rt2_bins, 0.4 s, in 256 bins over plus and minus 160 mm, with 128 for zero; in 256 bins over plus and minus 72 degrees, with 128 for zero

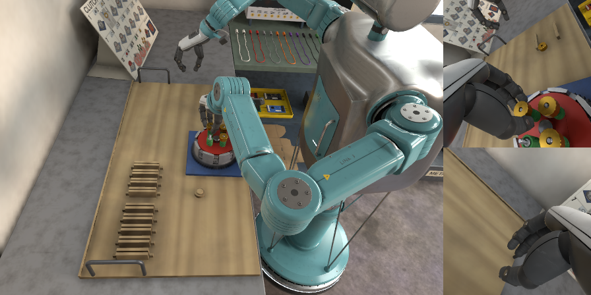R 536 -270 970, 0 0 -100, 100 0 0, 26, tips 15 26 125, 24 68 125, 6 67 125. L 466 21 960, 1 0 -100, -43 90 -1, 18, tips 16 -30 124, 24 -64 125, 6 -63 125. Base. Camera 508 676 1552, -9 -69 -72, -100 4 8

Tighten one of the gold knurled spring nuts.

0 128 128 128 128 128 128 185 128 128 128 128 128 128 128 128 128 128 128 128 129 128 49 248 127 125 127 128 131 127 128 129 128 128 128 128
